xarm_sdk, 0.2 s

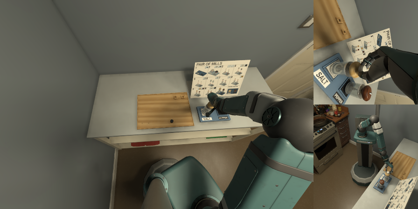R 491 393 183, 44 -12 -89, 26 96 0, 20, tips 15 30 124, 24 64 125, 6 65 125. Base. Head 62 62. Camera -30 230 885, 22 42 -88, 88 -47 0
arm.set_servo_cartesian([490.5, 392.8, 182.8, -179.7, 27.2, 164.8])
arm.set_gripper_position(173)
arm.move_thumb(15.2, 29.7, 124.0)
arm.move_index(23.8, 63.5, 125.4)
arm.move_middle(6.3, 65.0, 124.8)
base.move(0.0, 0.0, 0.0)
head.move(62.0, 61.9)

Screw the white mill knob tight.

arm.set_servo_cartesian([491.8, 393.1, 183.6, -180.3, 16.8, 153.2])
arm.set_gripper_position(41)
arm.move_thumb(15.4, 34.4, 123.0)
arm.move_index(23.5, 61.1, 124.7)
arm.move_middle(6.4, 63.3, 124.2)
